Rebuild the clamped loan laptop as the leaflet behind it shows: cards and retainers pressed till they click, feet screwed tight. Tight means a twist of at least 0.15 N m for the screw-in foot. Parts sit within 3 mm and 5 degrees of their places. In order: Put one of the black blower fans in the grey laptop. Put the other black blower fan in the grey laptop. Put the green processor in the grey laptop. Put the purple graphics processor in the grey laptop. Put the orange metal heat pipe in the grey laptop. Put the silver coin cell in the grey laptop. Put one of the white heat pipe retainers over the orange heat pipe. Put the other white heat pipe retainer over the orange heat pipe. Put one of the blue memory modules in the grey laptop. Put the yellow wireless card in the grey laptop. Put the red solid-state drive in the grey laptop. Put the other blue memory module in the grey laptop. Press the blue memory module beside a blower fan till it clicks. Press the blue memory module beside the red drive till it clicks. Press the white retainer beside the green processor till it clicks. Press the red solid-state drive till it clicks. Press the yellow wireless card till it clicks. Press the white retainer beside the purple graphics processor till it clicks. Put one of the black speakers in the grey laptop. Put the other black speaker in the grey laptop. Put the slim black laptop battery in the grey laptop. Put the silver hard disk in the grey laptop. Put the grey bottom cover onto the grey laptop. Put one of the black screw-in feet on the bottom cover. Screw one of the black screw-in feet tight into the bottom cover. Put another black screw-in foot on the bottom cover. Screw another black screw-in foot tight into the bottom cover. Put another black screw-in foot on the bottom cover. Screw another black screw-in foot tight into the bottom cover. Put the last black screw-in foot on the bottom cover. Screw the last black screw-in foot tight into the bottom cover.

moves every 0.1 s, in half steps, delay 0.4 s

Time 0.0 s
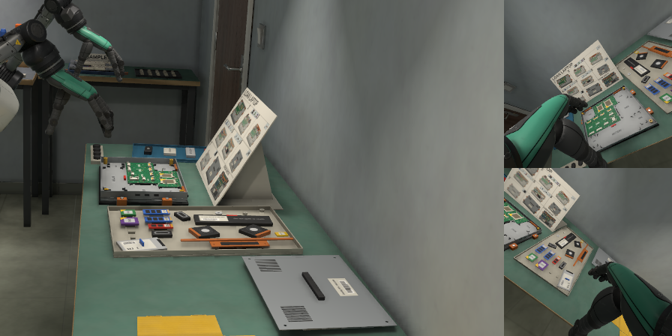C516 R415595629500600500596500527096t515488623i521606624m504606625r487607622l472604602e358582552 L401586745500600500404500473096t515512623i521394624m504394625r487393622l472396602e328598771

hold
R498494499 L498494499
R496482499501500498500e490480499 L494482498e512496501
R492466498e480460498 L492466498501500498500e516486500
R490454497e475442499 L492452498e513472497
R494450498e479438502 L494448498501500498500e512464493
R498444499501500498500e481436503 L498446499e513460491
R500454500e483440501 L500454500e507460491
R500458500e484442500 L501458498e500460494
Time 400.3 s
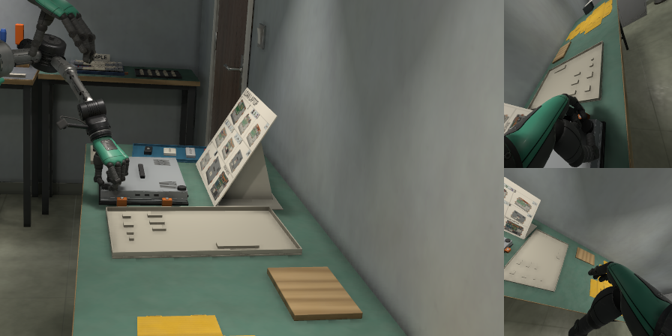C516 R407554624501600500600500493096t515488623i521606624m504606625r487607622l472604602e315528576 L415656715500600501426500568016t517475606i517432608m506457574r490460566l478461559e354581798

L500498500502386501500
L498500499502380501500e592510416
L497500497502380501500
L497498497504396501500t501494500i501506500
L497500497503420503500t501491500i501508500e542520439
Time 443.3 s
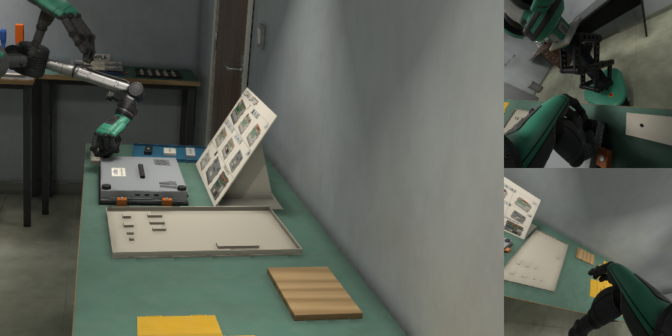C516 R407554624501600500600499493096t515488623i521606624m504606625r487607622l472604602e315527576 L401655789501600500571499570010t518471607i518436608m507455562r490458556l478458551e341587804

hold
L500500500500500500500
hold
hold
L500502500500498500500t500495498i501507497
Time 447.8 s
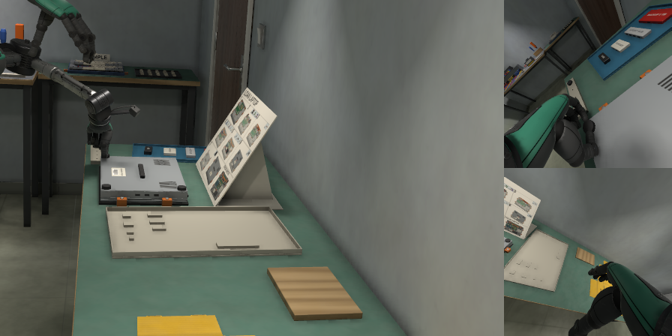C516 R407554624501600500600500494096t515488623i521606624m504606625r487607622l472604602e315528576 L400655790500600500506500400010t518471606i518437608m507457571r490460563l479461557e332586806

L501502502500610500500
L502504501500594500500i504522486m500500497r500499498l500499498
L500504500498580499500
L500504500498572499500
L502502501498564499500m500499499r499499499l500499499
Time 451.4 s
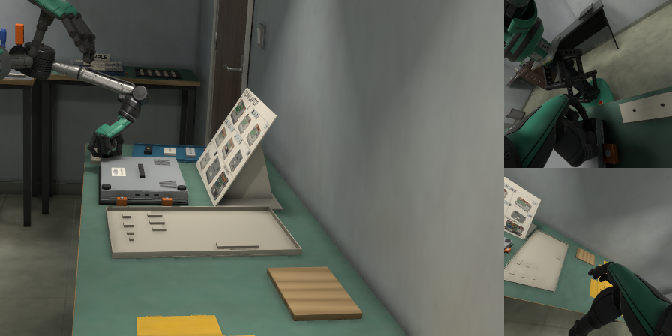C516 R407554624500600500600500493096t515488623i521606624m504606625r487607622l472604602e315528576 L401656789501600501583499555013t517473607i518434608m507455562r490458556l478459551e344587803

L499500502498386499500e400484509
L499498504499386498500
L498498501499386498500e400486495
L498498501499394498500
L498500501501404498500r500500501l500500501
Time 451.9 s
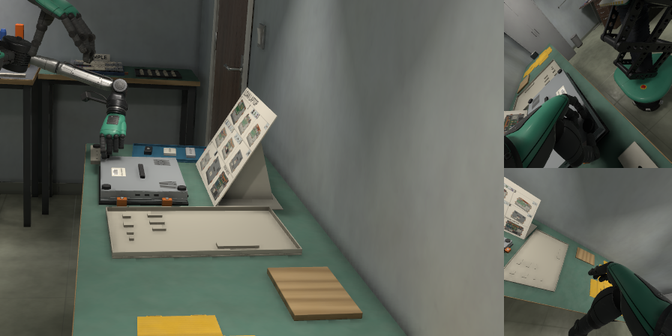C516 R407554624501600500600500494096t515488623i521606624m504606625r487607622l472604602e315528576 L401656790500600502499498600018t517476607i517431608m507455563r490458556l478459551e326585807

L496502501500416500500t500499500i500501500m500500505r500500503e468452489
L499498498501428498500m500500506r500500504l501500502
L499500496500438500500m500500505
L501498498498440499500e495484496
L498500499498438499500m500500502r500500502l500500502
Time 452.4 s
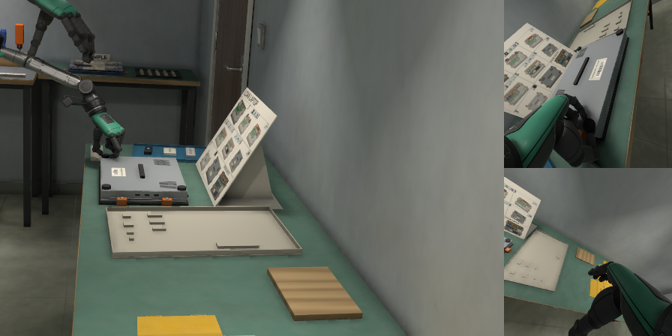C516 R406554624501600500600499493096t515488623i521606624m504606625r487607622l472604602e315527576 L401656791499600501412499548018t517476607i517430608m507456565r490459558l478460553e304579806

L498500501500434500500m500500502
L499500502500430500500m500500503r500500502
L502498501502432499500t500496500i500505500m499500503r500501504l501501504
L500498500502438499500t500490500
L500500500501452498500t500496500i501505500m500500501
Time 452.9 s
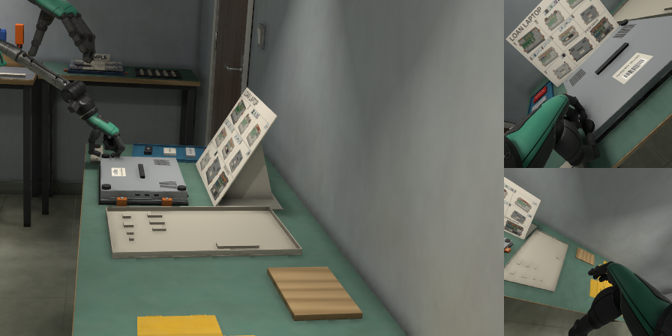C516 R406554624501600500600499494096t515488623i521606624m504606625r487607622l472604602e315528576 L400656790499600500400499491016t518475607i517431608m507456571r490459562l478460555e301571804

L500500500500478500500t500503499i501505499
Lt501496496i501507496m500500499r500500499l500500499
Lt502486493i502514492m500500497r500500497l500500497
L500500500500510500500t503477489i504519488e490502499
L500500500500528500500m500500497r500500497l501500497e480498496
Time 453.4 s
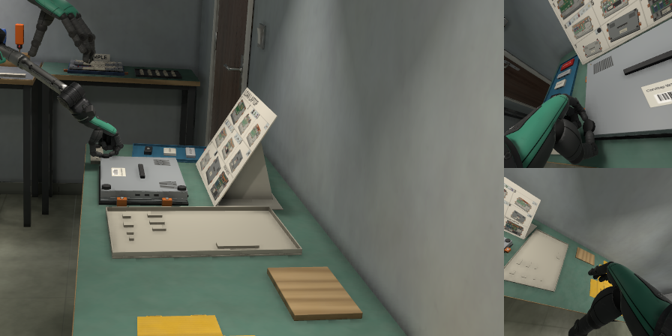C516 R406554624501600500600499494096t515488623i521606624m504606625r487607622l472604602e315528576 L400655790501600501418501442010t517471607i518435608m506456574r490460566l479461559e305576806

L500500500500548500500t503477488i505521487m500500497r500500497
L500502500499568502500m500500497r500500497l501499498
L500502500499578502500m500500497r500500497l500500498e500450492
L500502500500570500500e521438493
L500502500501556498500m500500497r500499497l500500498
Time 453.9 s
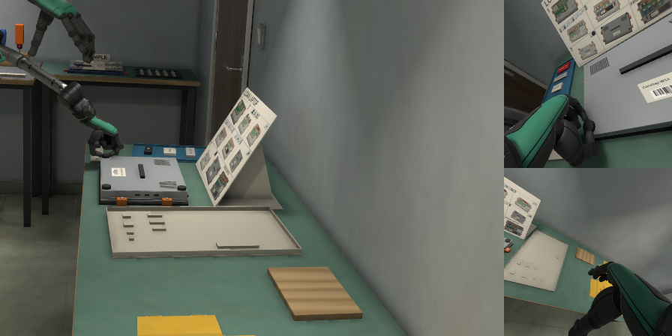C516 R406554624501600500600499494096t515488623i521606624m504606625r487607622l472604602e315528576 L400655791500600501411500454010t517471606i518437608m506456571r490460563l479461556e304576806

L500502500500550500500e519480499
L502502501500548500500i505522486m500500497r500499498l500499498
L502502501500554500500
L500502500500564500500m500499498r499499498l500499499
L501502498500570500500
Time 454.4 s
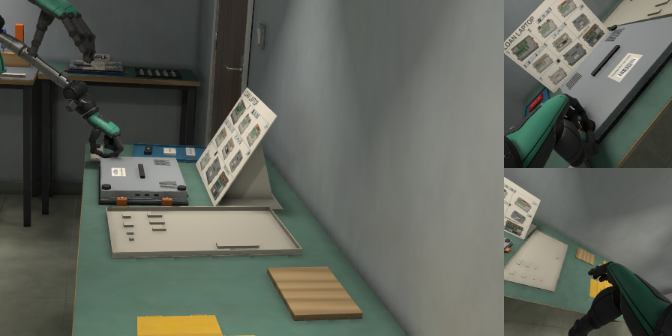C516 R407554624501600500600499493096t515488623i521606624m504606625r487607622l472604602e315527576 L401656790500600501401499513009t518471607i518436608m506456566r490460559l479460553e305565804

L501502498500582500500
L501502496500594500500t499478488r500498499l500499499
L499502496500602500500
L497502495500604500500
L497502495499588502500
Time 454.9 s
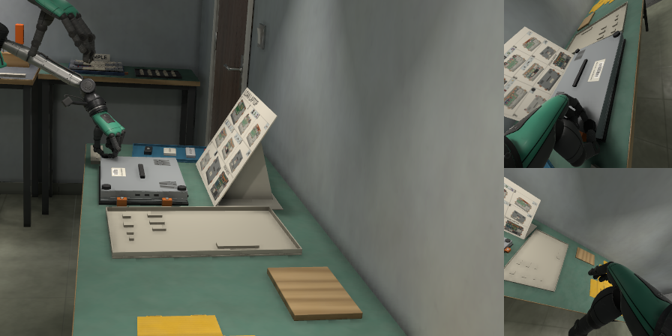C516 R407554624501600500600499493096t515488623i521606624m504606625r487607622l472604602e315528576 L401655790500600501423499563010t521470607i518436608m506455563r490458556l478459551e307573806

L497502497499566502500
L494502498499540502500
hold
hold
L496502501502502501500
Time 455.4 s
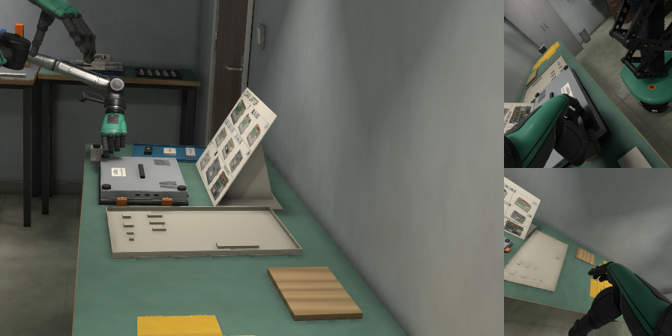C516 R407554624500600500600500493096t515488623i521606624m504606625r487607622l472604602e315528576 L402655790501600500495500600010t522470607i518437609m506455563r490457556l478458550e324583807

Lt496481490i504520487
Lt498492497i502509496
Lt500501500i500500501
Li499499500
Lt500502500i499498500
Lt500503500i500497499
Lt499505500i499495499m500500501
Lt497504500i499495499m500501505r500501502l500501501
